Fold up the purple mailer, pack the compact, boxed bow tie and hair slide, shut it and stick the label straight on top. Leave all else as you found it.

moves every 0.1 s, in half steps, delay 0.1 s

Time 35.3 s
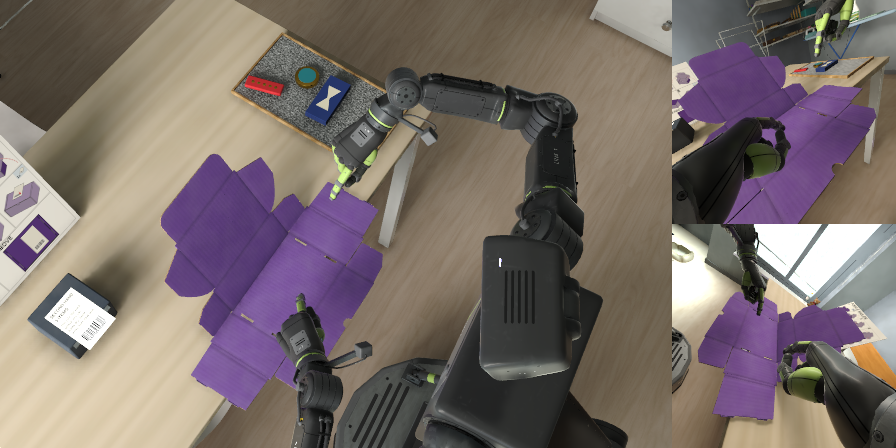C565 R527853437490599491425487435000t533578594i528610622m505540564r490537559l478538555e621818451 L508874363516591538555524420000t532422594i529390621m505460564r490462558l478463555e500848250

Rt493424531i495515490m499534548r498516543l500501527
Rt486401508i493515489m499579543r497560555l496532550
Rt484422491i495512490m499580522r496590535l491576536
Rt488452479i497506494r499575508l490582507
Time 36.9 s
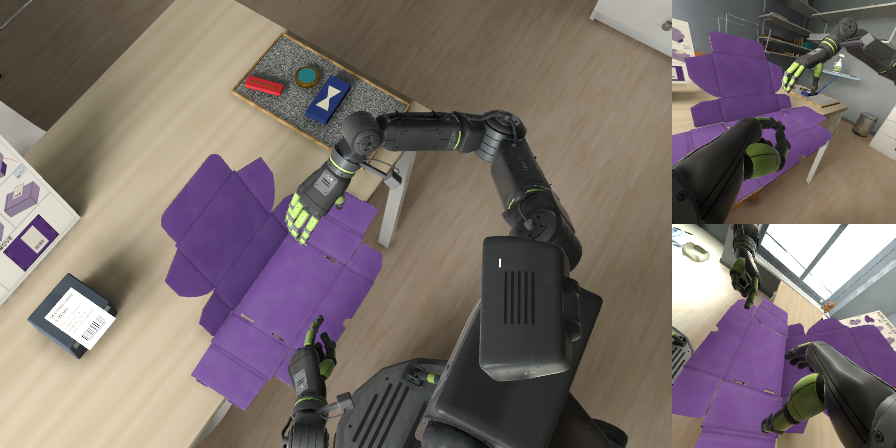C565 R510859411496600496431495427092t515496625i521603625m504602625r488602622l472599605e597830447 L519869350555560557561518423000t532422594i529390621m505460564r490462558l478463555e505834228

R465546440502476500500t500506501i500498501m500493500 L556522499526488463500
R476562457502480500500t500502500i500498500m500499500l501500500 L562526505526484465500
R485574473504490498500t501515502i500490502m500498501l500499500 L562526505526484465500
R495564486t501522501i500487502m500496501 L556540507524486469500
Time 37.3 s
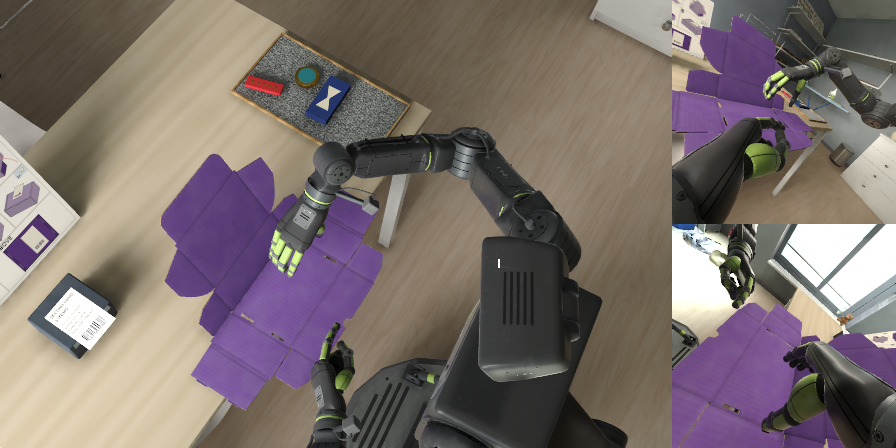C565 R503869399499600498443497418085t515498625i521599626m504597625r488599622l472599605e585837442 L530872349563531571571514431000t532422594i529390621m505460564r490462558l478463555e514841227

R498546496502500500500t500496499i500501499m499500500 L546558507520488473500
R500530500m500501499 L532578504513492483500
R502524500 L514588501
R500520500 L504564500
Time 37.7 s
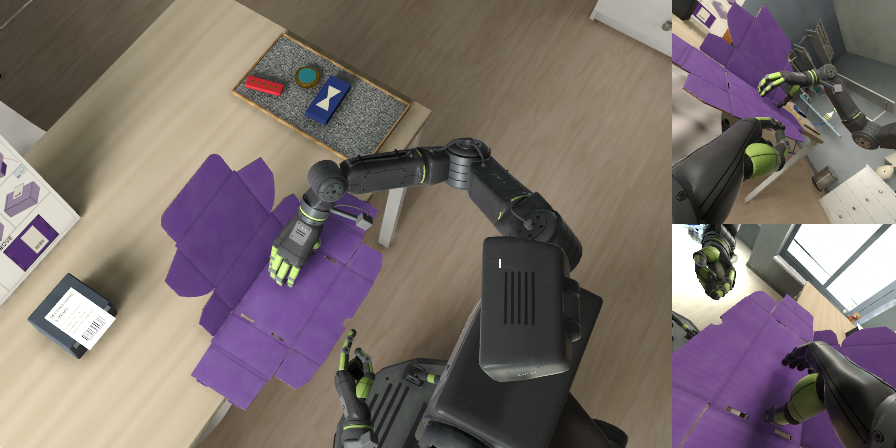C565 R502880397500600499444499417079t515502626i521595626m504597626r488599622l473595607e585841439 L540883351560508580579509440000t532422594i529390621m505460564r490462558l478463555e520852232

R500520500
R504520502 L500502500
hold
Rm499501501
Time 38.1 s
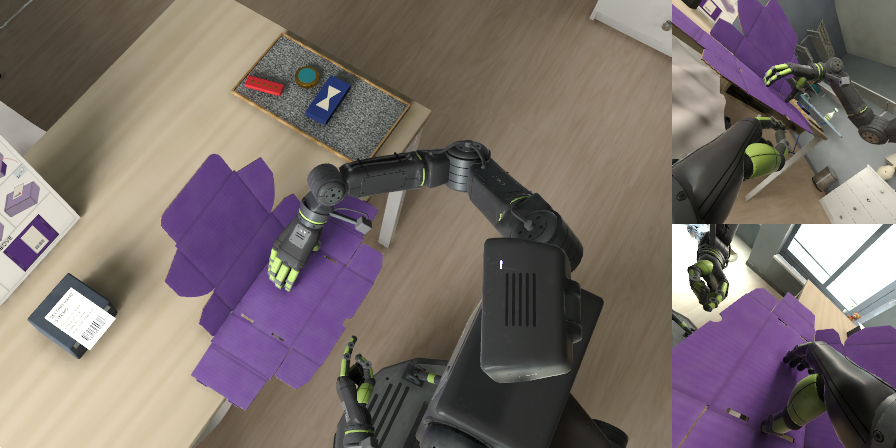C565 R501882396499600500444499417088t515494624i521598625m504597624r488599622l473595607e584841438 L540892351560508580579509440000t532422594i529390621m505460564r490462558l478463555e520854236

hold
Rt499502500
hold
Rm500501501 L498500502
Rt499502501 L498502504
Rm500501501
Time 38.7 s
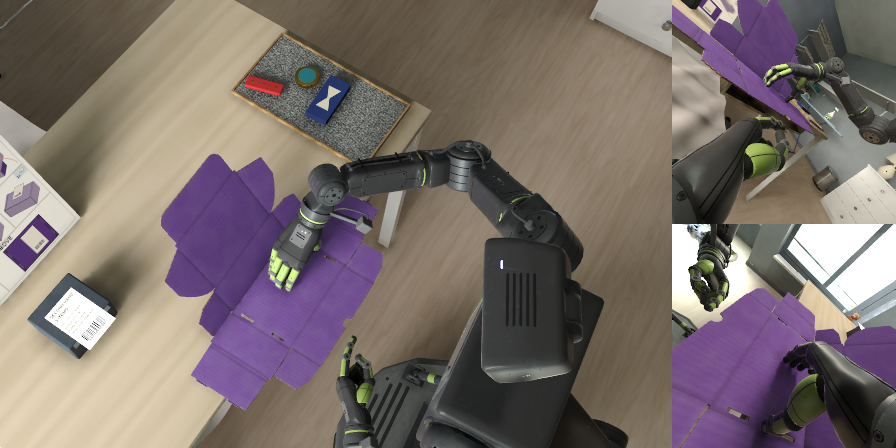C565 R501882396498600500444499417088t515495624i521598625m504598625r488599622l473595607e585842438 L540892351560508580579509440000t532422594i529390621m505460564r490462558l478463555e520854235

hold
Rm499502501
Rt499502500
L492500506
L473498519
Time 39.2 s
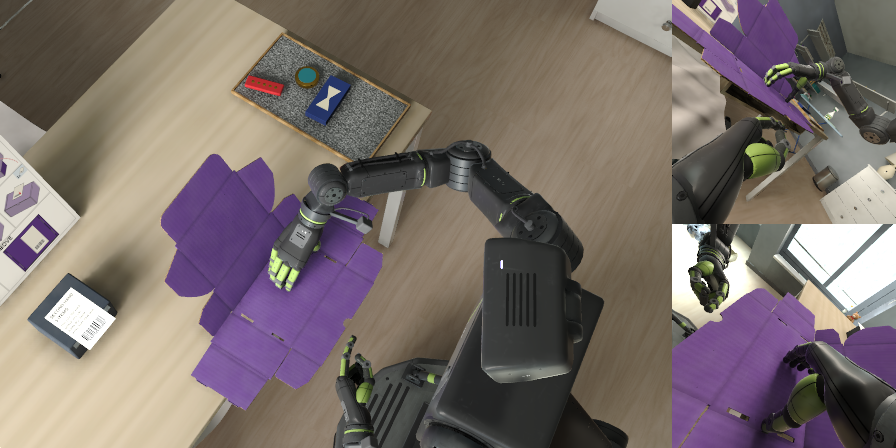C565 R502882396498600500444499417087t515495625i521598625m504598625r488599622l473595607e585841438 L540892351560508580579509440000t532422594i529390621m505460564r490462558l478463555e520855236

Rm500502501 L460492528
L465478524
L473462517496500502500
R504520502t499503501 L477448511492500506500
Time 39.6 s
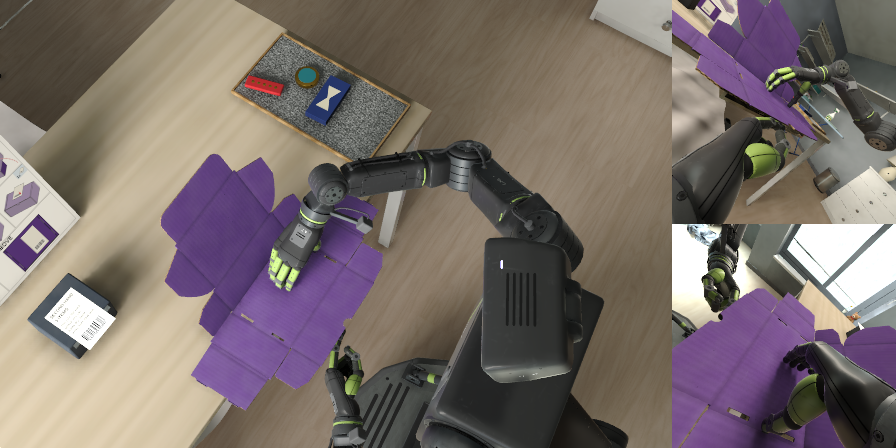C565 R501882397498600500444499417088t515495624i521598625m504598625r488599622l473595607e585841438 L534890355560508580579509440000t532422594i528390622m505460564r490462558l478463555e517854238

L475440511485502509500
L469442514479504515500i502498499
L463448518473506519500
L461458520473508521500i503498499
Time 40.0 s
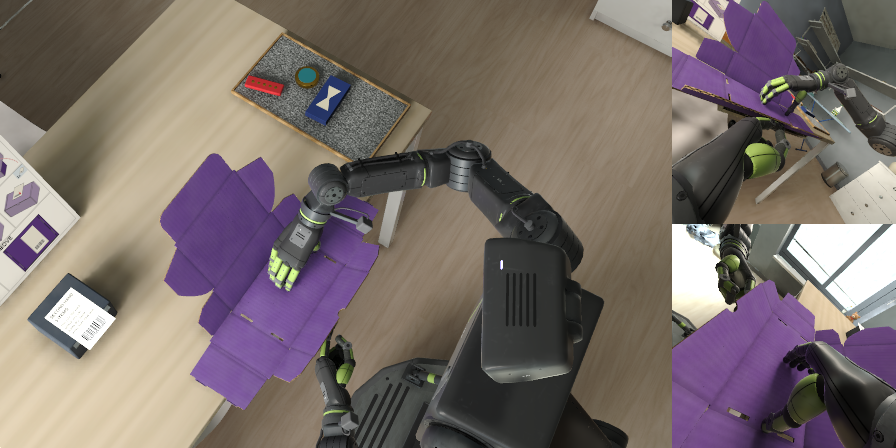C565 R501882396498600500444499417087t515495625i521598625m504598626r488599622l473595607e585842438 L529880357560520578578507438000t532422594i527391622m505460564r490462558l478463555e517851234

L457468518473508523500
L457478518473510523500i503497498
Rm500503501 L459484516473512523500i503496498
L461490514473512523500i503494497
